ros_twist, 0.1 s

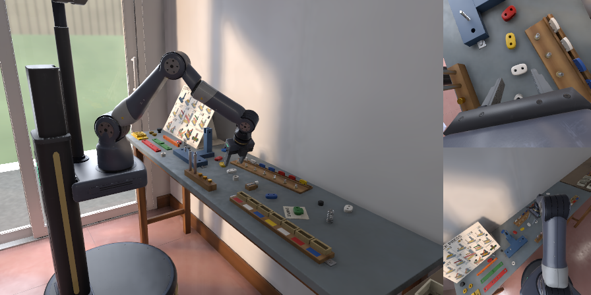R 476 -262 61, 6 46 -89, 99 -13 0, 60. Base. Camera -294 -1332 570, 52 79 -32, 84 -55 2

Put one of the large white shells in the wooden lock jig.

twist: {linear: {x: 0.008, y: 0.028, z: -0.010}, angular: {x: 0.01, y: -0.02, z: 0.04}}
gripper: {position: 0.060}
cmd_vel: {linear: {x: 0.000, y: 0.000}, angular: {z: 0.00}}
